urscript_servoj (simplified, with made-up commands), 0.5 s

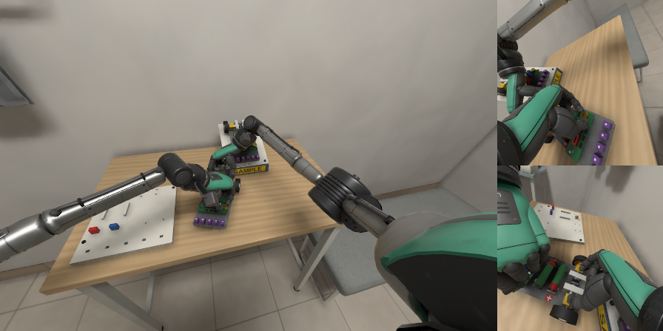R joints 60 24 -36 55 82 -83 -41, 582 -150 902, -29 18 -94, 51 86 0, 36, tips 16 12 124, 15 82 126, 6 43 75, -10 40 66, -21 39 59. L joints 76 18 -84 89 71 -52 1, 463 -122 902, 0 -1 -100, -34 94 -1, 5, tips 15 -34 124, 16 -64 125, 7 -44 64, -10 -42 58, -22 -40 53. Torso joints 280. Base. Head -24 34. Camera 118 -36 1345, 70 -34 -63, -41 -91 4
right: servoj([1.0408, 0.4270, -0.6263, 0.9554, 1.4293, -1.4551, -0.7177])
right: rq_move(159)
right: set_thumb([0.016, 0.012, 0.124])
right: set_index([0.015, 0.082, 0.126])
right: set_middle([0.006, 0.043, 0.075])
right: set_ring([-0.010, 0.040, 0.066])
right: set_little([-0.021, 0.039, 0.059])
left: servoj([1.3254, 0.3107, -1.4737, 1.5569, 1.2466, -0.9067, 0.0171])
left: rq_move(242)
left: set_thumb([0.015, -0.034, 0.124])
left: set_index([0.016, -0.064, 0.125])
left: set_middle([0.007, -0.044, 0.064])
left: set_ring([-0.010, -0.042, 0.058])
left: set_little([-0.022, -0.040, 0.053])
set_torso([0.280])
set_base([0.000, 0.000, 0.0000])
set_head([-0.4188, 0.6019])

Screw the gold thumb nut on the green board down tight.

right: servoj([1.0295, 0.4236, -0.6247, 0.9420, 1.4316, -1.4440, -0.7360])
right: rq_move(164)
right: set_thumb([0.012, 0.014, 0.125])
right: set_index([0.014, 0.082, 0.125])
right: set_ring([-0.010, 0.041, 0.066])
left: servoj([1.3243, 0.3067, -1.4732, 1.5497, 1.2476, -0.9068, 0.0142])
left: rq_move(243)
left: set_thumb([0.017, -0.035, 0.122])
left: set_index([0.016, -0.063, 0.125])
left: set_middle([0.007, -0.044, 0.065])
left: set_little([-0.021, -0.040, 0.053])
set_base([0.000, 0.000, -0.0002])
set_head([-0.4166, 0.6013])
